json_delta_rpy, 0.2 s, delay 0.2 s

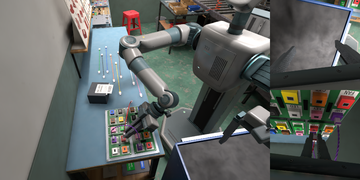R 670 62 869, 68 -16 -72, 32 94 9, 13. L 453 400 1063, 0 0 -100, 0 -100 0, 128. Base. Camera 805 403 1509, -33 -63 -70, -88 47 -1

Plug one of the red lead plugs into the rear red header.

{"right": {"grip": 0.00}, "left": {"position": {"x": -0.1, "y": -0.4, "z": 0.2}}}
